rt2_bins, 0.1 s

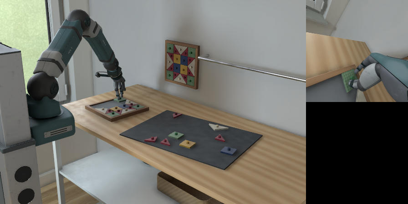R 620 305 37, 3 -7 -100, 84 54 -1, 14, tips 16 27 125, 15 67 126, 7 44 74. Base. Camera -488 -1322 710, 60 73 -34, 77 -64 0

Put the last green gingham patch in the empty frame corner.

0 128 127 133 128 128 128 220 128 128 128 128 128 128 128 128 128 128 128 128
